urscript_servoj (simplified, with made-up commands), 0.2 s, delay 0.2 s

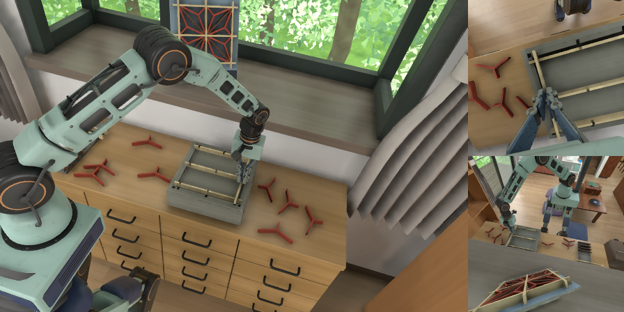R joints 40 53 -1 81 0 45 -41, 474 -381 125, 0 -2 -100, 0 100 -2, 5. Torso joints 285. Base. Camera -269 -451 934, 71 11 -69, 26 -96 12
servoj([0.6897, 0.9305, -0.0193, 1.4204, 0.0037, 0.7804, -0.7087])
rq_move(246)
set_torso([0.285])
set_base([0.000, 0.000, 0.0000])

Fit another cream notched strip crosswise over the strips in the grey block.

servoj([0.6889, 0.9450, -0.0193, 1.4191, 0.0037, 0.7677, -0.7072])
rq_move(255)
set_base([0.000, 0.000, -0.0003])
